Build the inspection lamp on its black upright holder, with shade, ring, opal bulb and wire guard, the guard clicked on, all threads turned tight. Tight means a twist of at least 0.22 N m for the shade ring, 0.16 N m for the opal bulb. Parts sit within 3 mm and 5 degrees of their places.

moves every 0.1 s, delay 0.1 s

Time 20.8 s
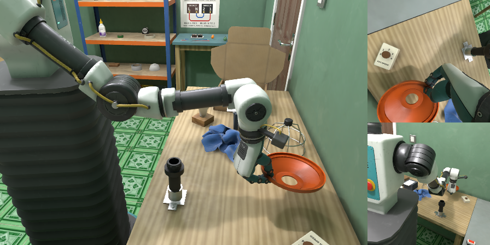C529 R551613383566571525434571476000t515539623i523549625m506549623r490541557l478541551e459563398

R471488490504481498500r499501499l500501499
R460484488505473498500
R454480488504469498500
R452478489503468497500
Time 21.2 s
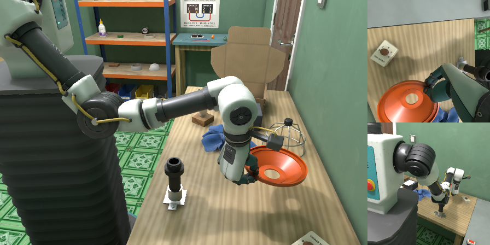C529 R537608379556567549446574460000t515539623i523549625m506549623r490542556l478542551e446571386

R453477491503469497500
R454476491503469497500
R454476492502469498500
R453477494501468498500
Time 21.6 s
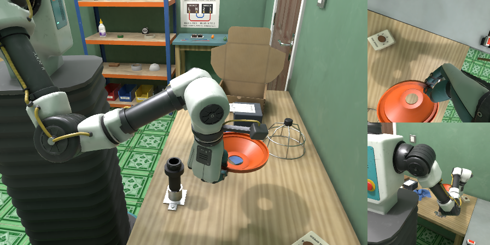C529 R514597375528564572474577442000t515539623i523549625m506549623r490542556l478542551e431572367

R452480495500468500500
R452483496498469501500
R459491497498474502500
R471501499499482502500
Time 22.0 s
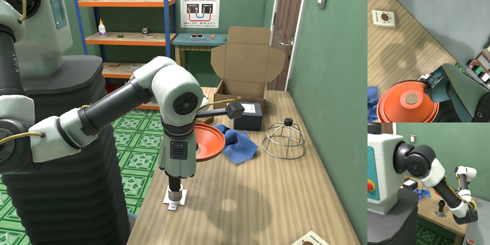C529 R495593374497566575498575434000t515539623i523549625m506549623r490542556l478542551e418564349

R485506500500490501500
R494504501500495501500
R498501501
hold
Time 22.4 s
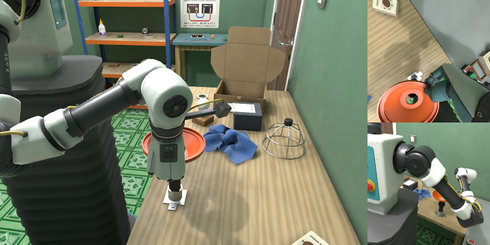C529 R492595374491566575502575434000t515539623i523549625m506549623r490542556l478542551e416563348

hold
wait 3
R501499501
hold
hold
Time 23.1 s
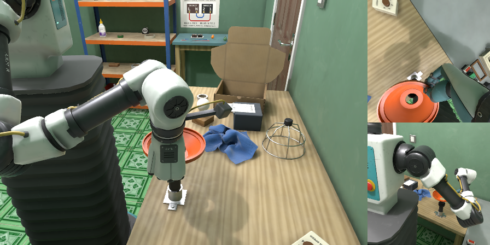C529 R492595374491566575502575434000t515539623i523549625m506549623r490542556l478542551e416563348

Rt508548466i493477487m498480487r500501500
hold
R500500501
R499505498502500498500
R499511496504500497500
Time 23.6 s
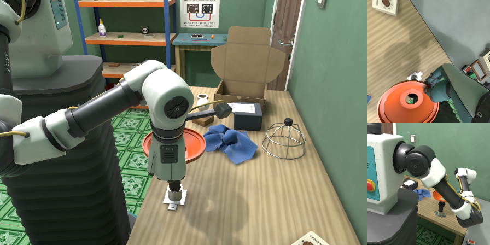C529 R492595374492566575502575434000t515539623i523549625m506549623r490543556l478542551e415563347

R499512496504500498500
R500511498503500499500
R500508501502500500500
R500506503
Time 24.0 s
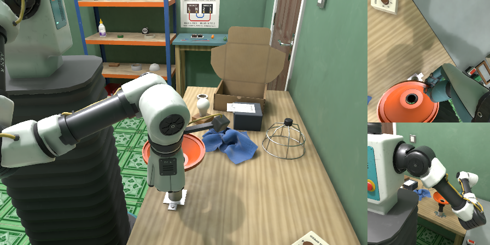C529 R492601372493562578504578438000t515539623i523549625m506550623r490543556l478542551e412562346

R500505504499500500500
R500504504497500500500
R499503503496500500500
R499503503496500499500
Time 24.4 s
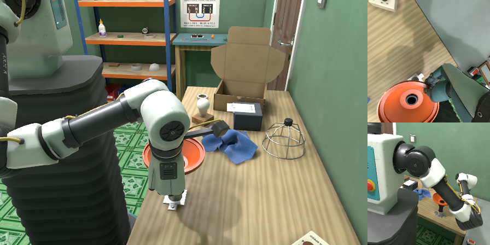C529 R492603373493564577504577436000t515539623i523549625m506550623r490543556l478542551e413566350

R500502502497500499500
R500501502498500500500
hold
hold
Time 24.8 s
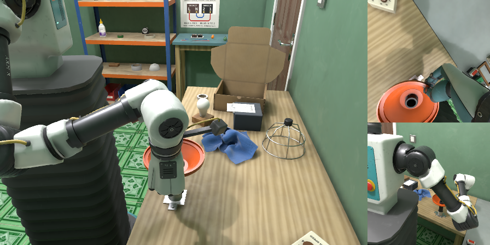C529 R492605373493567574504574433000t515539623i523549625m506550623r490543556l478542551e413568352

hold
Rt503528487i496488494m499489494
Rt499500500i500499500m500499500
Rt500498500i501502500m500502500
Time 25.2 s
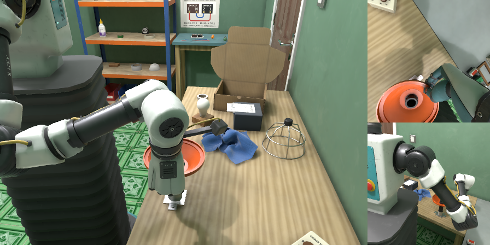C529 R492605373493567574504574433000t514537624i521550625m506550624r490543556l478542551e413568352

Rt501497500i502504500m500504500
Rt501492499i501513499m500512500r500499502l500499501
Rt501487500i501517500m500516501r500497503l501497503
Rt500491500i500512500r500498506l500499504
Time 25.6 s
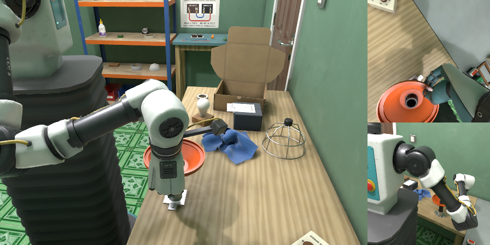C529 R492605373493567574504574433018t515529624i524562625m506561624r490541558l478541552e413568352

Rt500497501r500499504l501499503
Rm500502501r500500503l501499505
Rr500500502
R500498500t500501500r500500502l500500504
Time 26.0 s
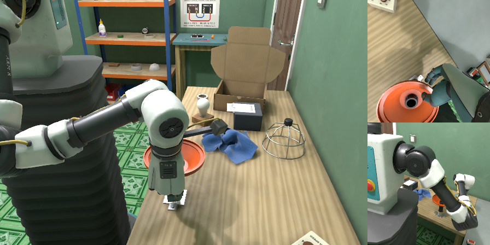C529 R492605373493567574504574433027t515525624i523567625m506568625r490540563l479539558e413568352

R500496497r500500502l500500502
R500493494r500500502
R501491491r500500502
R501487491
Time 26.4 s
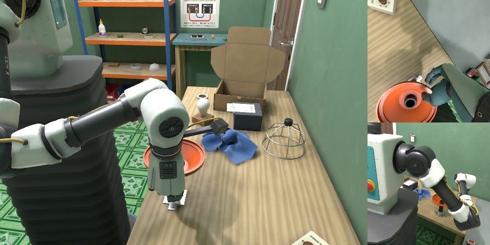C529 R492603371493567574504575433026t515526624i523567625m506568625r490540565l479539559e413565349

R501481491
R501474492
R500469494
R507471498499496496500t500488500i500513501m500512500
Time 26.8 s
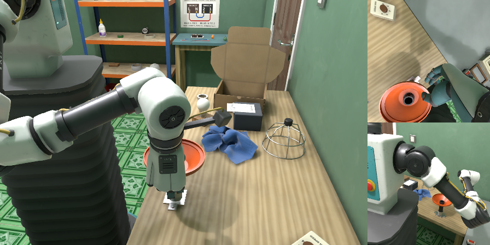C529 R492593367493567574504574433026t515526624i523567625m506568625r490540566l479539559e413556340

R519479502498490488500t500478500i500523501m500522500
R529485505497485482500
R533488506496484480500
R530489506496485482500
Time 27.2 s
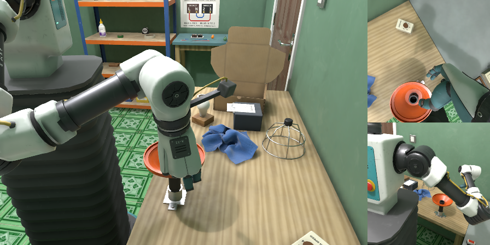C529 R504586368496572569537566434070t515505624i523589626m506589625r490540566l479539559e418558343

R524491506496488485500
R515493504497492490500
hold
hold
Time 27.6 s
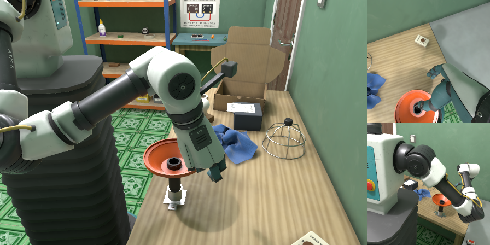C529 R510584369497575567550559437071t515504624i523590626m506589625r490540566l479539559e421561347

hold
hold
hold
B501505506
B502515515
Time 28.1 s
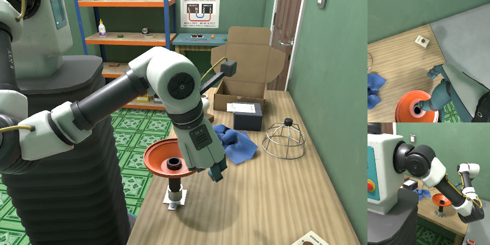C529 R510584369497574567550559437071t515504624i523590626m506589625r490540566l479539559e421561348

B504526526
B505537536
B506546546
B507553554
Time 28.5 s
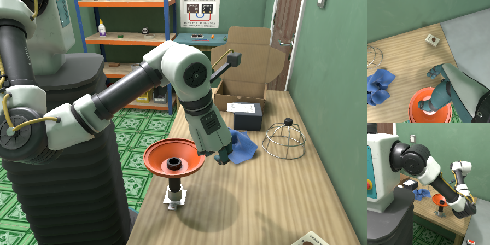C529 R518584397490574566557559442071t515504624i523590626m506590625r490540566l479539559e433562367

B507559560
B507564565
R499499500 B507566567
B507566568
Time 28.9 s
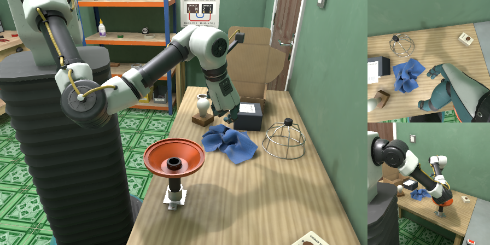C529 R527584442479574563565559452071t515504624i523590626m506590625r490540566l479539559e448561403

B507566567
B507563564
B507560560
B506553554
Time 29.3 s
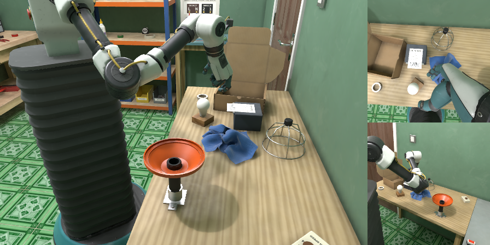C529 R526584497467574558573559466071t515504624i523590626m506590625r490540566l479539559e457561441

B505544545
B504535536
B504525526
B502515516
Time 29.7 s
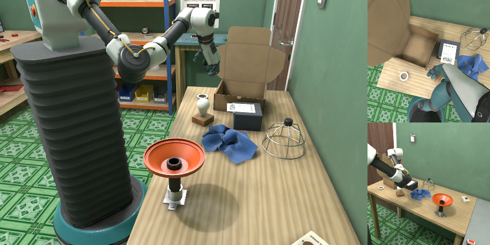C529 R519584532460575553577559476071t515504624i523590626m506590625r490540566l479539559e458561464

B501506506
hold
hold
hold
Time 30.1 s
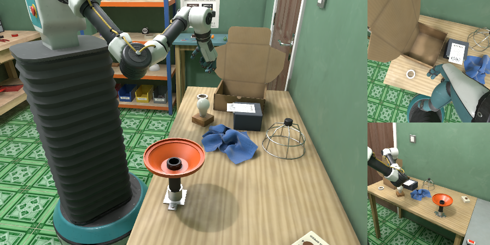C529 R518585536459574553578559477071t515504624i523590626m506590625r490540566l479539559e458561467

hold
hold
hold
hold
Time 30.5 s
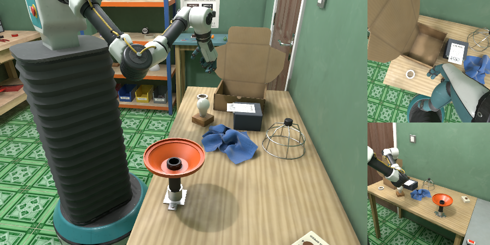C529 R518584536459575553578559477071t515504624i523590626m506590625r490540566l479539559e458561467

hold
hold
R500507506499495496500
R501517513498489491500
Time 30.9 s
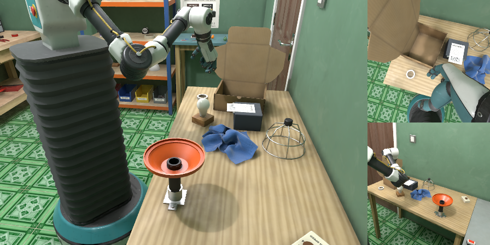C529 R518585536459575552578558478071t515504624i523590626m506590625r490540566l479539559e458563469

R502528521497483485500
R503535526496479482500
R503537529494478481500
R503537529492478480500
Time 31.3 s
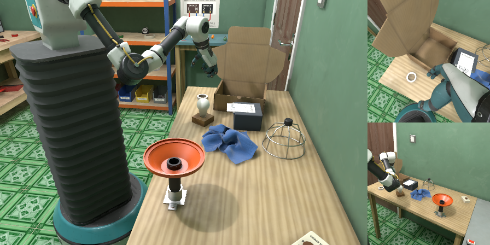C529 R520598544464585538592540498071t515504624i523590626m506590625r490540566l479539559e449576487

R501535530490478480500
R500535530489478480500
R500533530489479480500
R500533528488480481500
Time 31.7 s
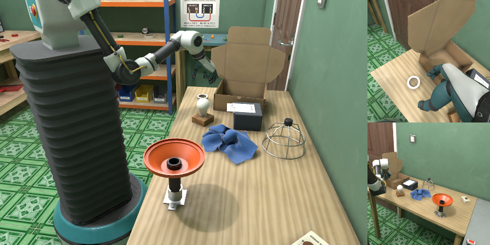C529 R521613556481597516596515524071t515504624i523590626m506590625r490540566l479539559e438582506

R500526523490484484500
R500518517492488488500
R500509509496493493500
R500503504
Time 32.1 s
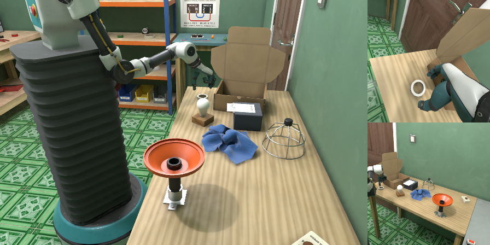C529 R523624564498600500590501544071t515504624i523590626m506590625r490540566l479539559e432583515

R500500501500500499500
R499499500
hold
hold
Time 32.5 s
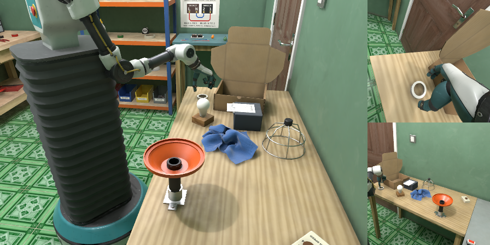C529 R523625564500600500590500544071t515504624i523590626m506590625r490540566l479539559e432583515

hold
R499509502
R500519503
R499522502500499499500
R499519501
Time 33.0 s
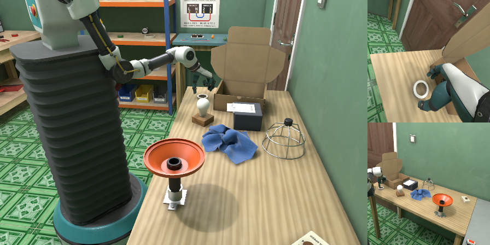C529 R523631565500600500589500545071t515504624i523590626m506590625r490540566l479539559e432583515

R499515500
R499509500
R499503500
hold
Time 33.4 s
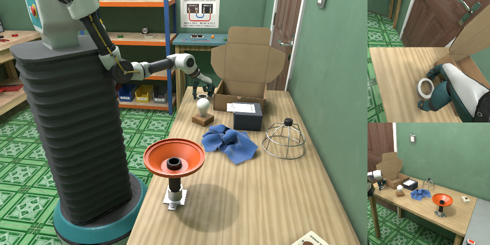C529 R523636565500600500589500545071t515504624i523590626m506590625r490540566l479539559e431583515

hold
hold
Rt500506500i500497500m500495500
hold
Rt500505500m500495500
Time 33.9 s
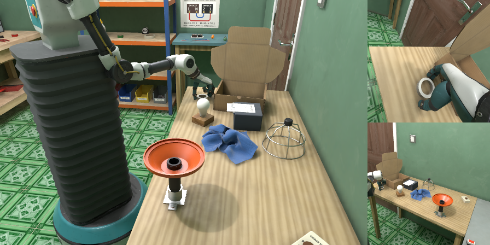C529 R523636565500600500589500545064t515508624i523588626m506586625r490540566l479539559e431583515

Rt500505500i500497500m500495500
Rm500495500
Rt500504500i500497500m500495500
Rt500504500i500497500m501495500
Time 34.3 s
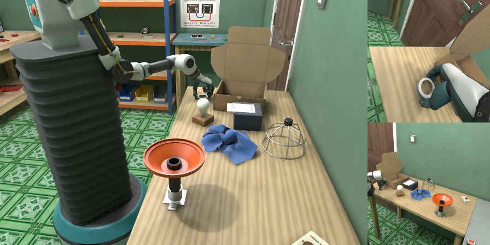C529 R523636565500600500589500545055t515513624i523585626m506580625r490540566l479539559e431583515

Ri500496500m501495500
Rt499499500m501500500
Ri500496500m500501500
Ri500495500
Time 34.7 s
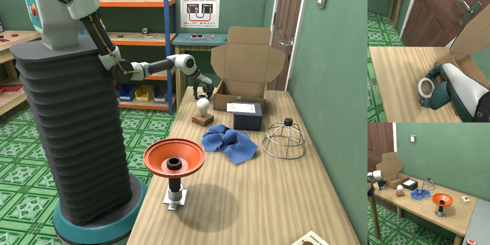C529 R523636565500600500589500545053t515512624i523580626m507580626r490540566l479539559e431583515

hold
Rt500504500i500499500m500498500
Rt501512499i500497499m500494499r500500498l500500499
Rt502519498i500493499m499491498r500500497l501500497
Rt502519497i499490498m499491497
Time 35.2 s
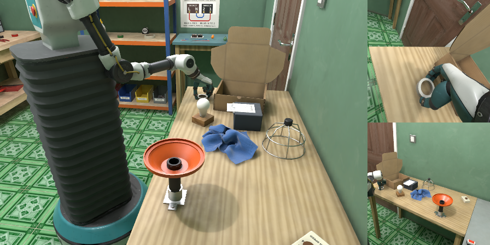C529 R523636565500600500589500545049t515514624i524579626m506578625r490540564l479539558e431583515

R499497500t501520497i499489498m500489497r500500497l501501497
R499494500r500500497
R499488500m500490498l501500498
R499482501i499490499r500500497l500500498
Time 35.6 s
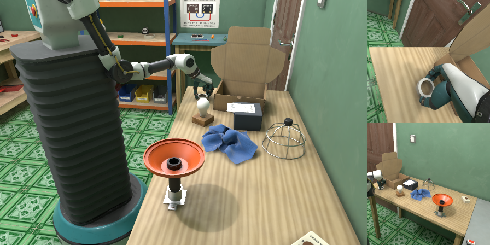C529 R523633565501600500589499545049t515514625i524578625m506577625r490540561l479540555e431583515

R499477501
R499471501r500501497l500500498
R499468500
R499468500l500501498
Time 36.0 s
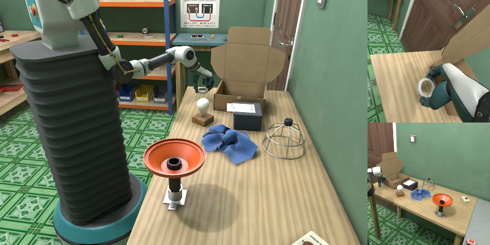C529 R523624565501600500589499545049t515514625i524578625m506578625r490541558l479540553e432583515

R504464495497495502500
R512454486494487505500r500501499
R519445479492480507500
R520443475491477507500r500501499l500501499
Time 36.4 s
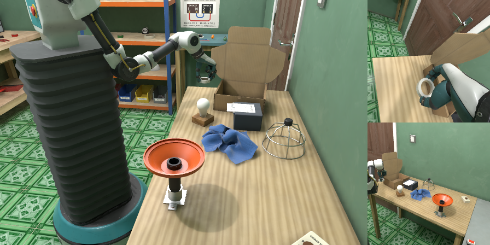C529 R527606560496600493581508558049t515514625i524578625m506577625r490541557l478541551e444579512

R516447476492478506500
R511457481494483505500
R506471488496489504500r499501500
R502486495498495502500
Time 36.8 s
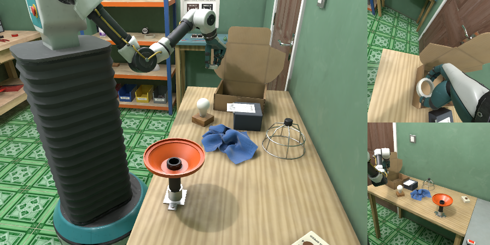C529 R533589551491598482563519575049t515514625i524578625m506577625r490542556l478542551e459570508

R499495499
hold
hold
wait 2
B498499493
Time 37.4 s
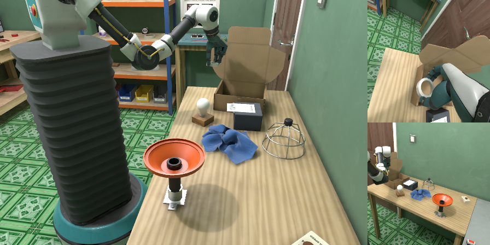C529 R533588551491598482562520576049t515514625i524578625m506577625r490543556l478542551e460569508

B495496481
B491493468
B487490456
B484488445
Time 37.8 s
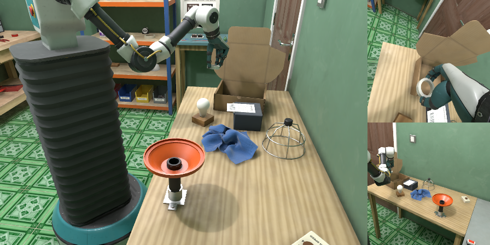C529 R533588533489598482568520570049t515514625i524578625m506577625r490543556l478542551e456569496

B481486436
B479485430
B479484427
B478484425
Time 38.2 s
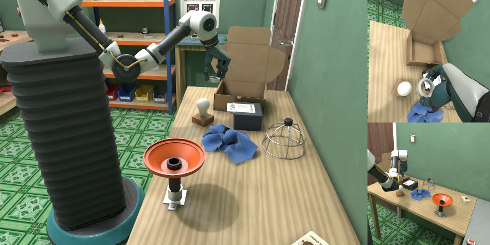C529 R524588485486598486583520552049t515514625i524578625m506577625r490543556l478542551e443569471

B478484424
B479485428
B481486434
B483488443
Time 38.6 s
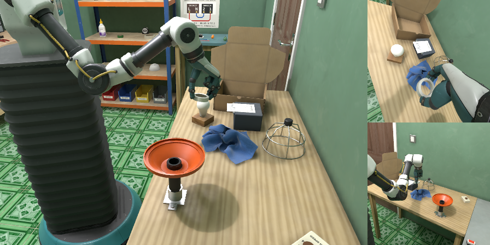C529 R509588449483598489591520536049t515514625i524578625m506577625r490543556l478542551e424569447

B486490452
B490492463
B494495477
B497498490
